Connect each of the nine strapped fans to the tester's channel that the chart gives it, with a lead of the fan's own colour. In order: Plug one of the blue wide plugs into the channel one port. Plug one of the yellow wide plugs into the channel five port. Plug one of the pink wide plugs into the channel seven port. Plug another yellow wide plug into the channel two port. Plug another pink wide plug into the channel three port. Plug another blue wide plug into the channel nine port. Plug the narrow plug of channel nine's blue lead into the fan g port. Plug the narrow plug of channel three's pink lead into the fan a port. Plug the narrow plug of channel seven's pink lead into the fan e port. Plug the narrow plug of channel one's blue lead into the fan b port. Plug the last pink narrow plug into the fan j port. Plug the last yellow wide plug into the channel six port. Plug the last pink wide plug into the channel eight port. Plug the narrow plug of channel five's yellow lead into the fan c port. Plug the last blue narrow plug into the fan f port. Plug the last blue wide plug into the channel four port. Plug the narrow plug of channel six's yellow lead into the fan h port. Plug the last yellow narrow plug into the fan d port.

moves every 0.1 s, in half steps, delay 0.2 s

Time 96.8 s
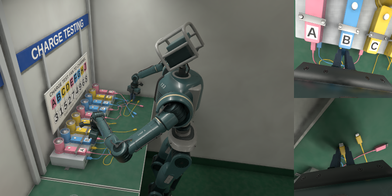C532 R482764657490598485584500446015e551670654 L430742502480598508512494599011e480688434

R500480497502494499500
R498458491505484496500
R494436472509464496500
R489430448511446494500
R478448417509424496500e480492500
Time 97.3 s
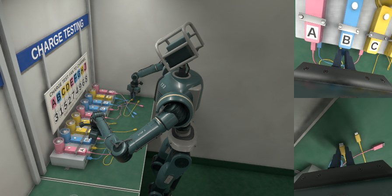C532 R482758656493599486588500453015e552667655 L430742502480598508512494599011e480688434

R472476391509408496500
R466492376509400498500
R465498374508402501500
R458498379506406501500
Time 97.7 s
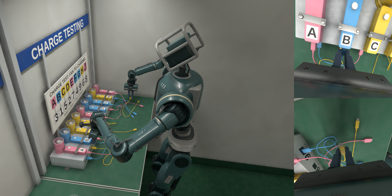C532 R478749641500600492600500501015e548667655 L430742502480598508512494599011e480688434

R451498382504410502500
R442498384501414502500
R438500389501418502500
R433502395500422503500e409524443
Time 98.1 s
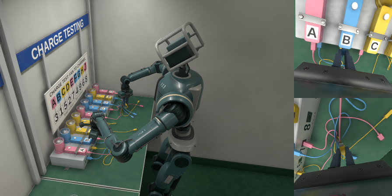C532 R468748612502600498571500571015e529678647 L430742502480598508512494599011e480688434

R434506404500428503500
R438518429500446503500
R446530458500466500500
R454534482500482500500
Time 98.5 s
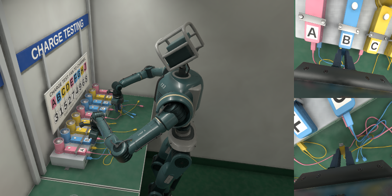C532 R454749590501600500523500597015e511683634 L430742502480598508512494599011e480688434

R464530492498492501500
R480520497
hold
R500500500501500502500
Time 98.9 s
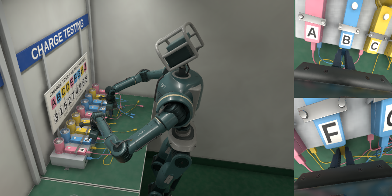C532 R445756586502600499511500599015e506686627 L430742502480598508512494599011e480688434

hold
hold
R494498499
R490496500502500499500
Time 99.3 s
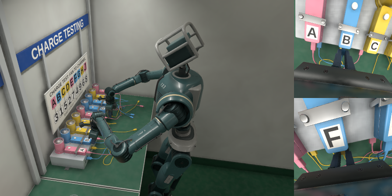C532 R445756586501600500511500599015e506686627 L430742502480598508512494599011e480688434

R487496499
R486498501
R481500501
R477500502
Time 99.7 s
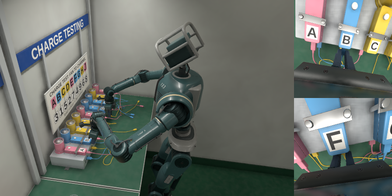C532 R443756586501600501511499599015e504685626 L430742502480598508512494599011e480688434

R472498503
R471498504
hold
R480500503
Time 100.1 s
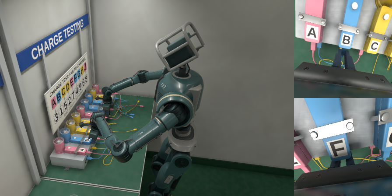C532 R440756587504600501510499599015e502685623 L430742502480598508512494599011e480688434

R490500503
R498500501
R500500500
hold
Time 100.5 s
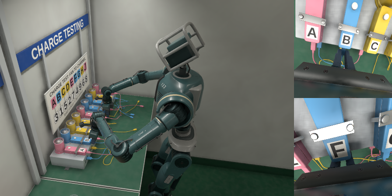C532 R440756587503600501510499599015e503685624 L430742502480598508512494599011e480688434

R500498500
hold
R500498500500500500510 L500500500500500500510
R500498500500500500509 L500500500500500500509
hold
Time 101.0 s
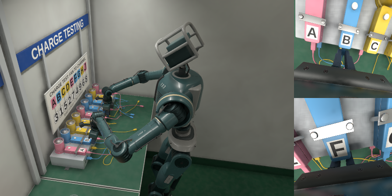C532 R440756587501600501511499599015e503685624 L430742502480598508512494599011e480688434

hold
R502498499500500500504 L503498500500500500505
R507484500500498500500 L516488501500508500500
R514464499500494500500 L532480503499520498500
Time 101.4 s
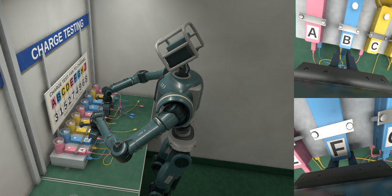C532 R440756587501600501511499599024e503685624 L430742502480598508512494599020e480688434

R524438499500488500500e511468532 L557474523498544497500
R536424501500478500500 L575476544496570495500
R550434518500452500500 L583486566494590495500
R560454535499426498500 L583496578492600493500
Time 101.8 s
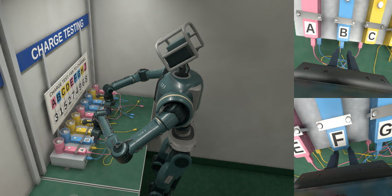C532 R444746587501600501504499600028e505680631 L438738505484598511535495594025e480686432

R564476550499410498500 L580500585491602494500
R567494557499402498500 L577500585490604497500
R567502560499398498500 L577502585489604498500
R567502560499396498500 L580502585488604501500
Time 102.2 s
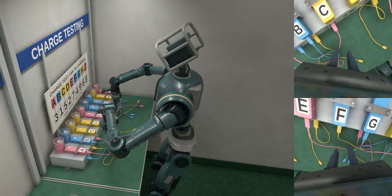C532 R457737595500600501451499587028e517674642 L456737522497599512588497548025e475686445

R565500559500396500500 L580502585490604503500e479484600
R565502559500396500500 L579504584491604504500
R567500560499396498500 L577516585494600505500
R567500560499396498500 L575536581496592505500
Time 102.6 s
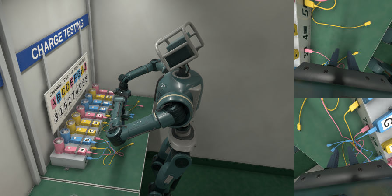C532 R471738607499600501405499530028e534667651 L472738540502600503596499473025e471683466

R565502561500394500500 L568556572500580503500
R565506559502396499500 L557566560501564502500
R567518560500398497500 L542556544501544502500
R568536562500402497500 L527540530500528500500
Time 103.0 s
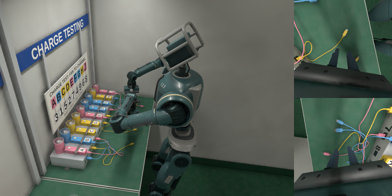C532 R485738620499600500410499456028e550660656 L487747556500600499561499421025e474686485

R564554560500414500500 L512520513502512499500
R558566555500426500500
R542556541500448500500 L499500498
R527538527500466500500 L498500501500500500500
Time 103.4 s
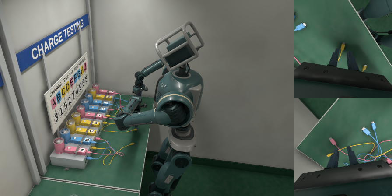C532 R499747633500600500457499410028e561654656 L492754561500600499546499411025e477688489

R515520514
R505506504500494500500
hold
hold
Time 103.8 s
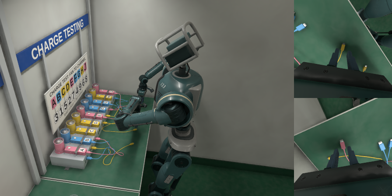C532 R504754638500600499477499403028e562654656 L492754561500600499546499411025e477688489

R496514501502500503500 L499514498
R493526500505500506500 L498528497500502500500
R494534499503500508500 L496538498
R496534501 L497538500
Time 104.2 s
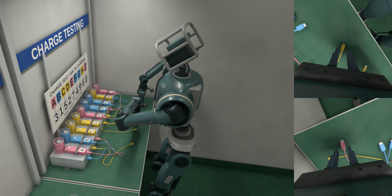C532 R503756638498600500478500403028e561655656 L492756561500600499546499411025e478689489

R498532501501498502500 L500534500
R500526500501498502472 L500528500501500502475
R500514500 L500516500
hold
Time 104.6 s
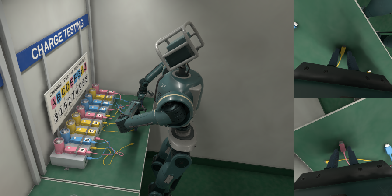C532 R503763638495600502478500402027e559658656 L491763561500600499546499411025e480692489

hold
R500500500
hold
R500498500500502500500 L498498501
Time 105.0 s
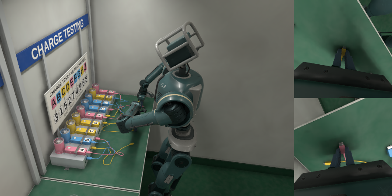C532 R503764638495600502479500402015e558658656 L492765561500600500546500411011e480692489

R494482499499512498500 L496482498502492499500
R486464498499524498500 L490462493502478499500
R474444495500548497500 L474436482500454500500
R460430490499572498500 L460420470497434500500e471472464
R450434490499588498500 L442420458499416498500
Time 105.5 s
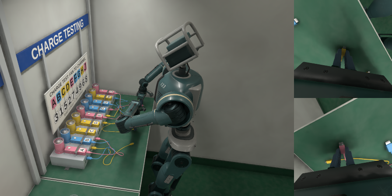C532 R501759638496600502466500406015e559657656 L490759560500600501555501417011e477690486

R447444489499594498500 L432430451499404498500
R443452490500598500500e463510500 L425442446499398498500
R443456490500598500500 L424454444500398500500
R443464490498598501500 L424472444498398501500
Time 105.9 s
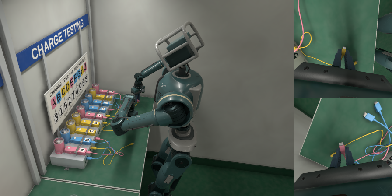C532 R490745635499600503416500445015e554658656 L477743551500600500594500466011e472686474

R444472489498598501500 L425486446497398500500
R443484490498598501500 L425494446499398498500
R441494491498600501500 L422498445500398500500e502502459
R443498490501600502500 L422502445500398500500
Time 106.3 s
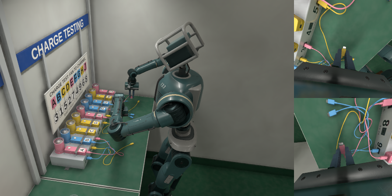C532 R478738633501600502401500514015e545661655 L462737539500600500592500539011e472687464

R443498490501598502500 L424502447500398500500
R443500490500598503500e451516484 L429510451500406500500
R444502489500598503500e453512483 L436518460498422501500
R444502489500598503500e454512482 L451526477498452501500
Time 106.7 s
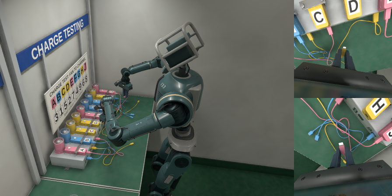C532 R466738631501600501435500576015e534666652 L445737527500600501541499591011e473688457

R447508492500592503500 L467530492500480500500
R455526496501568502500 L484522499500494500500
R466548498501544502500
R477562499501522502500
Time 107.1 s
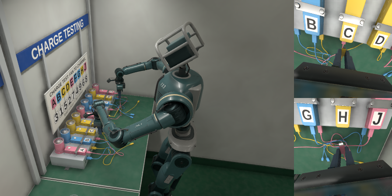C532 R455739629500600500497500600015e525669648 L436743523500600500511500599011e474689458

R487564502
R490554503
R494542502
R497524500
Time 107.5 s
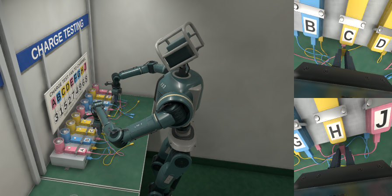C532 R450752629500600501512499599015e520675643 L436743523500600500511500599011e474689458

R498510501
hold
R500500500
L498500501
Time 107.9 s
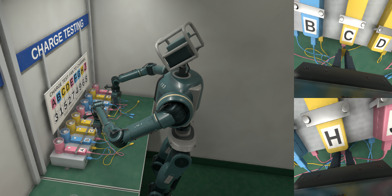C532 R449756629500600501511499599015e519677642 L436743523500600500511500599011e474689458

R500498500499502498500 L494500502500500503500
R499498498498502494500 L490500503
R496498498499502496500 L487502502
R492500499 L486500501
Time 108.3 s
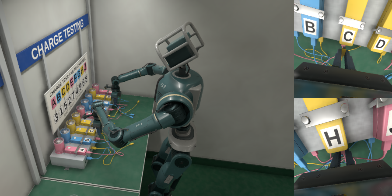C532 R449756629502600500512500599015e519677642 L435743523499600500511500599011e474689459

R491500502 L484500502
R487500502 L478500504
R481500501 L472500503
R472500503 L468500504
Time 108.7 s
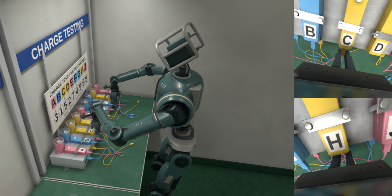C532 R448756629503600500513499599015e517677640 L433743523500600499511501599011e473688461

R468500504
R465502503 L480500503
L488500501
R478502504 L498500501
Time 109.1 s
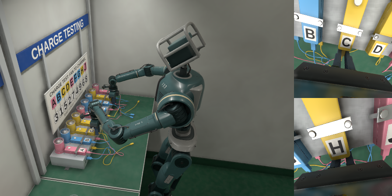C532 R446756629506600500512499599015e513678638 L432743523501600499511501599011e473688463

R487502502 L500500500
R496502501
R497502500
hold
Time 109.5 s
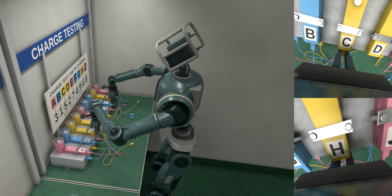C532 R446756629504600500512499599015e514678639 L432743523499600500511500599011e473689461

hold
R497500500498500501510
R497500500498500501509
hold
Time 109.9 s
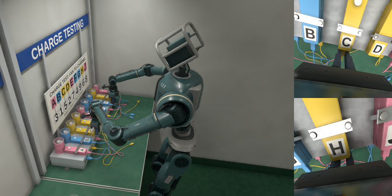C532 R445756629503600500512499599016e515678639 L432743523499600500511500599011e473689461

hold
R502498499
R507484500500498500500
R514464499500494500500e514476519
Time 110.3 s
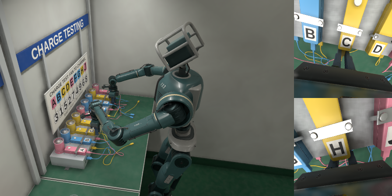C532 R445756629503600500512500599024e515678639 L432743523499600500511500599011e473689461

R522438496500486500500
R532422493500476500500
R541434482500448500500
R545458470500422500500
